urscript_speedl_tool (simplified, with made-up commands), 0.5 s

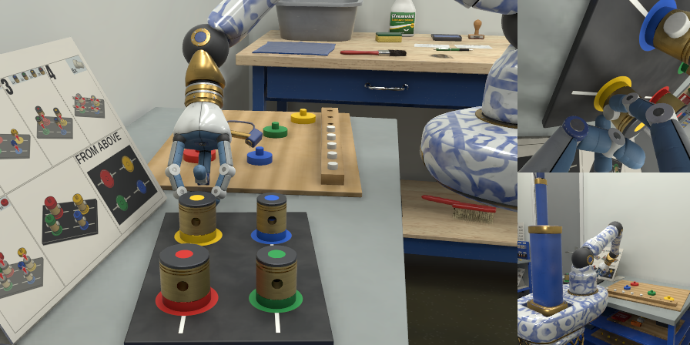R -85 353 855, 0 80 -59, -2 -59 -80, 25, tips 0 29 102, 14 8 147, -15 8 148. Base. Camera 399, 0 34 94, 100 0 0

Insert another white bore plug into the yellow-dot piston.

speedl(in_tool([0.000, 0.003, 0.004, 0.00, -0.01, -0.01]), a=5)
rq_move(237)
set_thumb([0.000, 0.000, 0.000])
set_index([0.000, 0.000, 0.000])
set_middle([0.000, 0.000, 0.000])
set_base([0.000, 0.000, 0.000])
